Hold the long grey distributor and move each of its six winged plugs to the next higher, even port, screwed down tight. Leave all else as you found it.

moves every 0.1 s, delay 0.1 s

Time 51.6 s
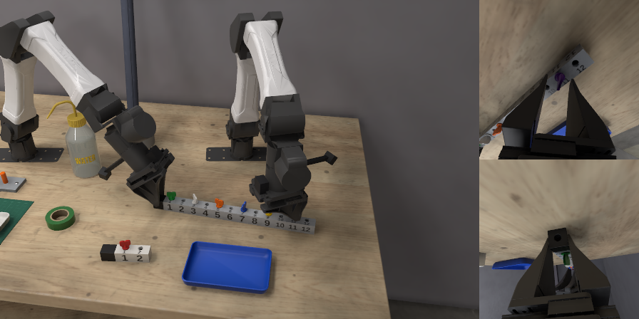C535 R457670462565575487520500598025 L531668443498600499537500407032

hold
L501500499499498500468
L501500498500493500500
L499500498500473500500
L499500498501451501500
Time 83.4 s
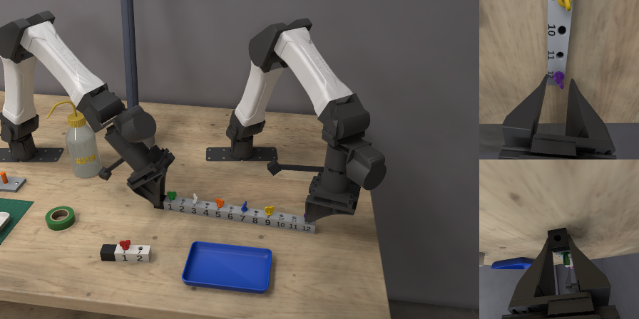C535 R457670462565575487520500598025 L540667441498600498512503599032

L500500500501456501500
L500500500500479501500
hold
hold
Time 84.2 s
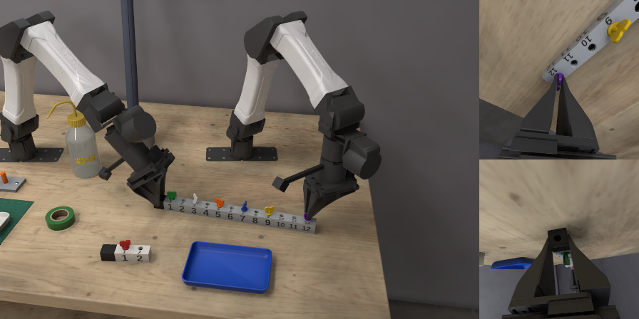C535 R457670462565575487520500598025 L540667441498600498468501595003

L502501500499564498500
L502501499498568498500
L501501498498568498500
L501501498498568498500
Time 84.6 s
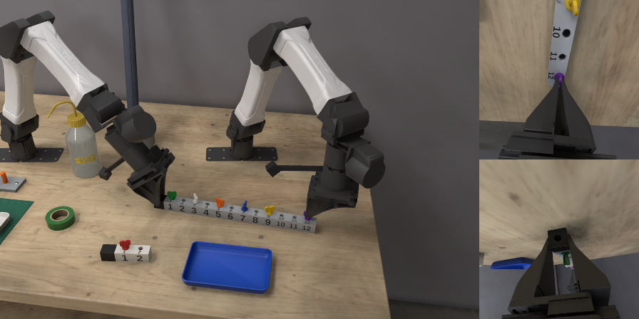C535 R457670462565575487520500598025 L540667442498600498546503589002

L501501498498568498500
L501501498498568498500
L500501498498569498500
L500502499498569499500
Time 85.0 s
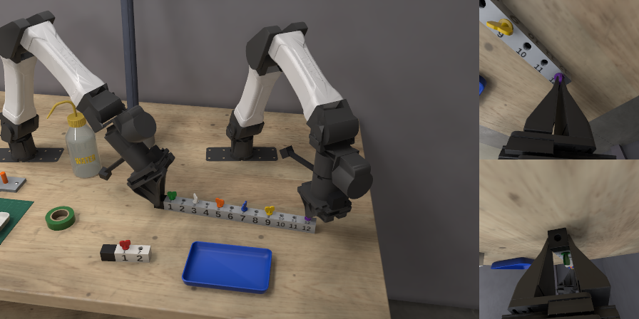C535 R457670462565575487520500598025 L539667442498600498598502521002

L500502499498569499500
L500501499498569499500
L500501500498568498500
L501501500498564498500
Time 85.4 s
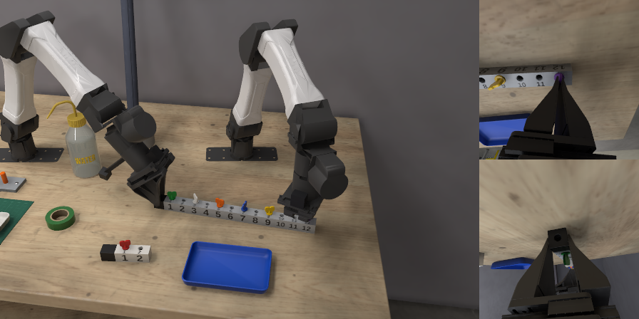C535 R457670462565575487520500598025 L539668442498600498578501437002

L501501500499544499500
hold
hold
L500501500500501500500
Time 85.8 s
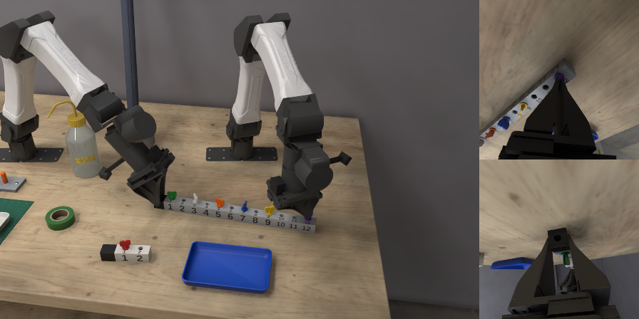C535 R457670462565575487520500598025 L539668442498600498539499408002

L500500499500497500530
L500500499500476500500
L500500499501452501500
L500500499501436501500
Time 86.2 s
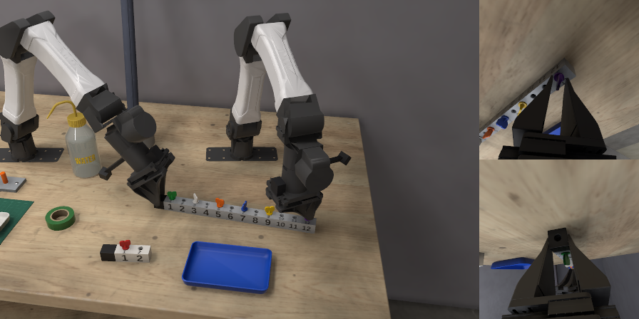C535 R457670462565575487520500598025 L539668442498600498555499416032

L500499499501432501500
L500499499501431501500
L501500499502431502500
L501500499502431502500
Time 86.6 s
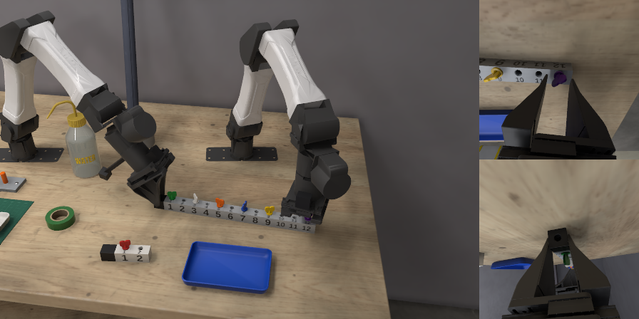C535 R457670462565575487520500598025 L539668441498600497599501489032

L501499500501431501500
L502499500501431501500
L502500501501431502500
L502500501501430502500
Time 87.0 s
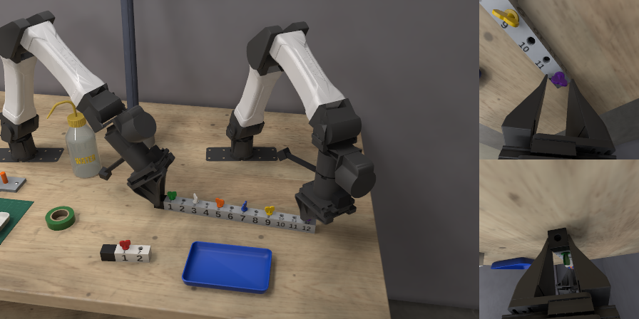C535 R457670462565575487520500598025 L540667441498600497571503570032

L501499501501431501500
L500498500501431501500
L500498500501435502500
L500499500501455501500
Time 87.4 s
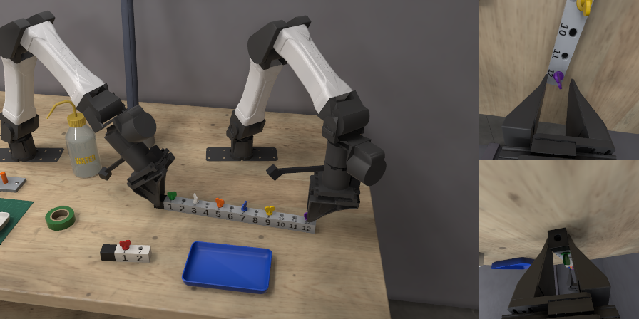C535 R457670462565575487520500598025 L540667442499600498489502599032

hold
hold
hold
L501500500499502500468
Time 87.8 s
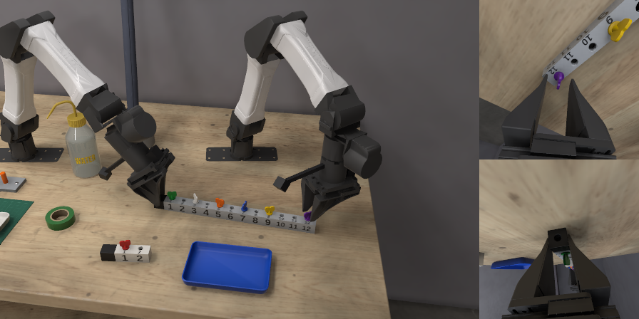C535 R457670462565575487520500598025 L540667442498600498462501593032

L501500500499507500500
L501500499499528499500
L501501499499549498500
L501502498499563498500
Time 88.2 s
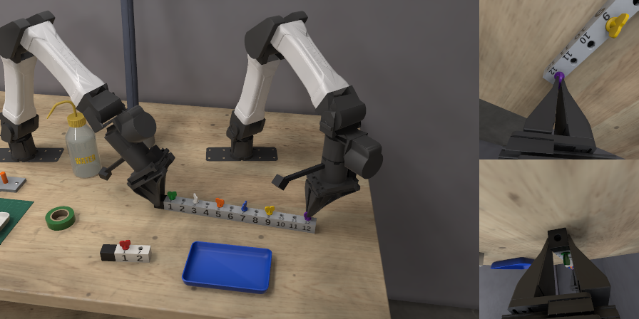C535 R457670462565575487520500598025 L540667442498600498474502597003

L501501498499567498500
L501501498499568498500
L500501498498569498500
L500501497498569499500
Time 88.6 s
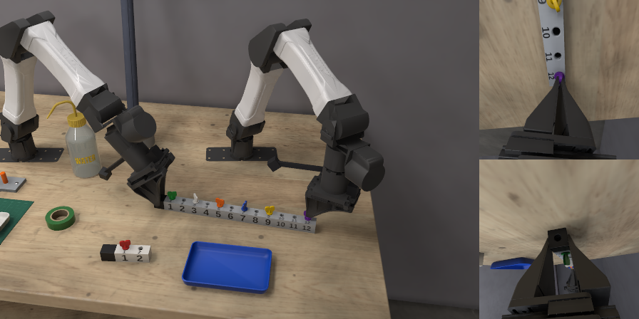C535 R457670462565575487520500598025 L540667442498600498564503577002

L500501498498569498500
L499502498498569498500
L499502498498569498500
L498502498498569499500
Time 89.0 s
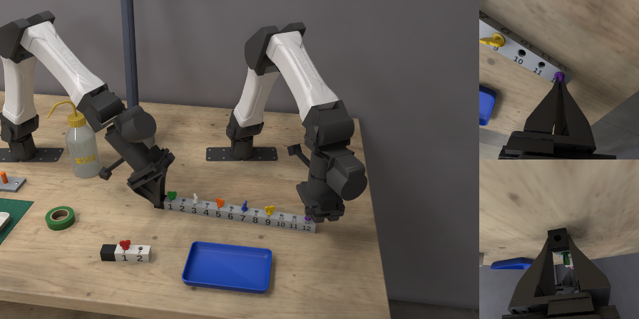C535 R457670462565575487520500598025 L539667442498600498599502510002

L498502499498569499500
L499502500498568499500
L500502500498564499500
L500501500499544500500
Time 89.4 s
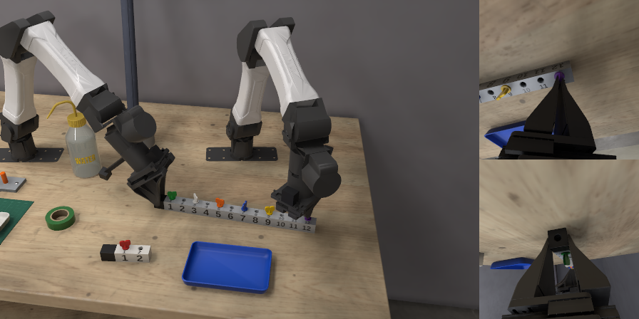C535 R457670462565575487520500598025 L539668442498600498562500422002

hold
hold
hold
L500501498500476501530
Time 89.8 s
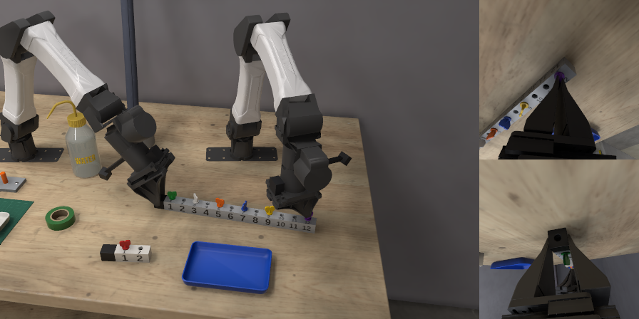C535 R457670462565575487520500598025 L539668442498600499539500408002

L499500498500451501500
L500500497501435501500
L500500498501431501500
L501500498501431502500
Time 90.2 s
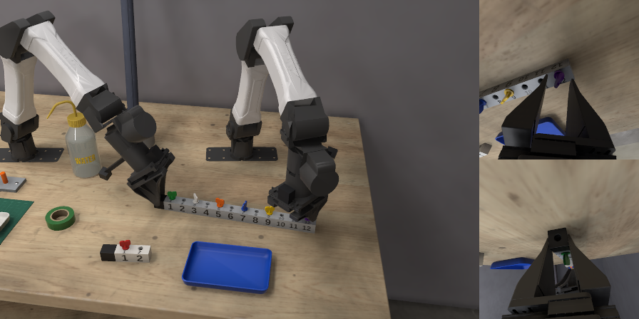C535 R457670462565575487520500598025 L539668441498600498585501447032

L501500499501431502500
L502500499501432502500
L502500500502431501500
L502499500502431501500
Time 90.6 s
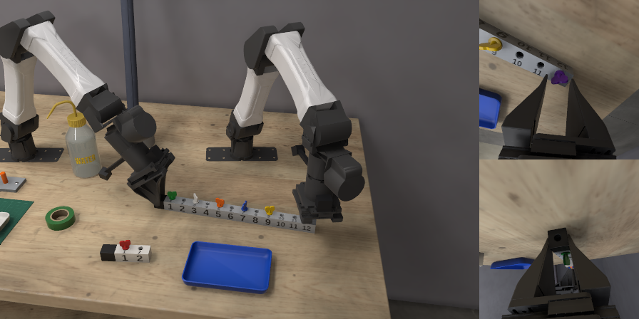C535 R457670462565575487520500598025 L540668441498600497595503532032

L501499501501430502500
L501499501501430502500
L501499501501431502500
L500499500501431501500
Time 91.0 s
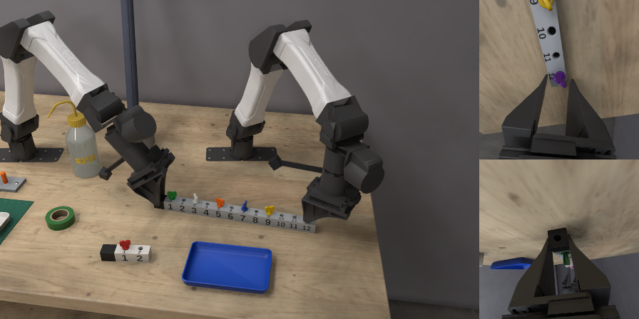C535 R457670462565575487520500598025 L540667441498600498533503594032

L499499500501435501500
L500500500501455501500
L500500500
hold
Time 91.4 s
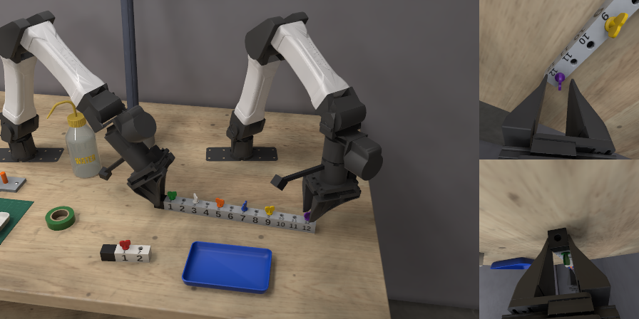C535 R457670462565575487520500598025 L540667442498600498466502594032

hold
L501500501499501500468
L500500501499507499500
L500501500499527499500
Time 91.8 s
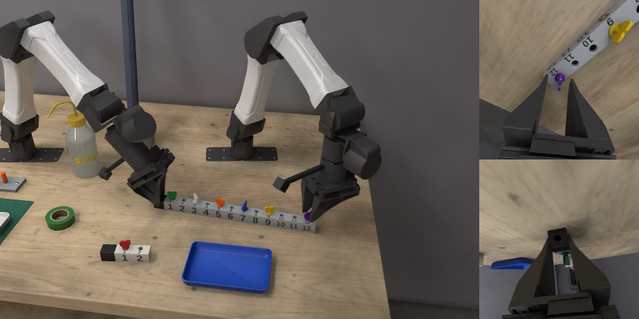C535 R457670462565575487520500598025 L540667442498600497463502593010

L501501500499549499500
L502501500499564498500
L502501500499568498500
L501501499499568498500
